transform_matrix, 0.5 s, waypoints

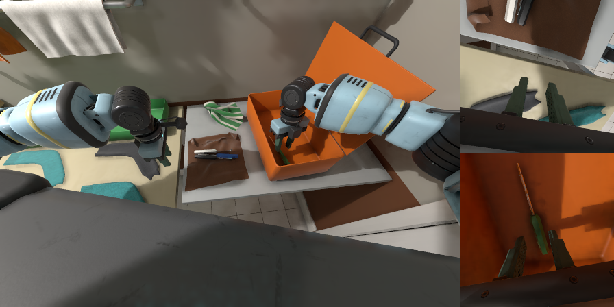R 540 -130 839, -15 -9 -99, 48 -88 1, 35. L 403 259 873, 1 0 -100, -96 -29 0, 29. Base. Head 9 57. Camera 179 11 1307, 53 9 -84, 16 -99 0
right matrix: 0.866 0.478 -0.145 0.540 0.470 -0.878 -0.086 -0.130 -0.169 0.006 -0.986 0.839; gripper: 0.035
left matrix: 0.287 -0.958 0.005 0.403 -0.958 -0.287 -0.004 0.259 0.006 -0.004 -1.000 0.873; gripper: 0.029
base: 0.000 0.000 0.000
head: 0.162 0.999

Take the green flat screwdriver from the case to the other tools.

right matrix: 0.866 0.478 -0.146 0.538 0.471 -0.878 -0.086 -0.133 -0.169 0.006 -0.986 0.815
left matrix: 0.287 -0.958 0.005 0.403 -0.958 -0.287 -0.003 0.259 0.005 -0.004 -1.000 0.873
head: 0.161 0.999
